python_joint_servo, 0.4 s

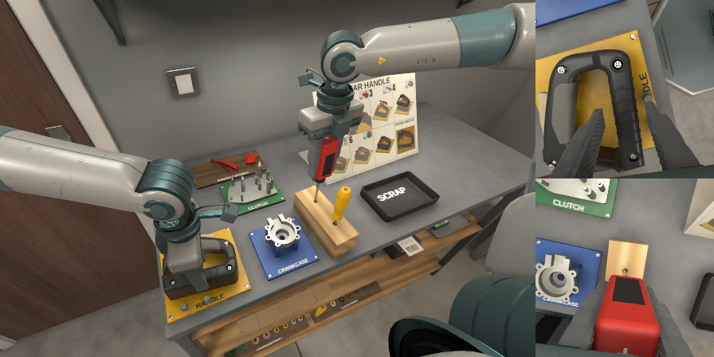R joints 124 60 -121 123 -77 81 -126, 487 -337 190, -1 -1 -100, 5 -100 1, 42. L joints 102 13 -109 126 89 -70 13, 408 -1 82, 0 0 -100, -99 15 0, 51. Torso joints 727. Base. Head -24 44. Camera 131 -36 596, 65 -29 -70, -41 -91 0
right.servo_j([2.157, 1.046, -2.112, 2.142, -1.340, 1.417, -2.194])
right.gripper.move(0.042)
left.servo_j([1.778, 0.229, -1.910, 2.207, 1.559, -1.220, 0.222])
left.gripper.move(0.051)
torso.move(0.727)
base.move(0.000, 0.000, 0.000)
head.move(-0.418, 0.769)

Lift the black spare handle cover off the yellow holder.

right.servo_j([2.081, 1.044, -2.161, 2.153, -1.429, 1.335, -2.177])
right.gripper.move(0.032)
left.servo_j([1.753, 0.221, -1.934, 2.200, 1.520, -1.208, 0.232])
left.gripper.move(0.011)
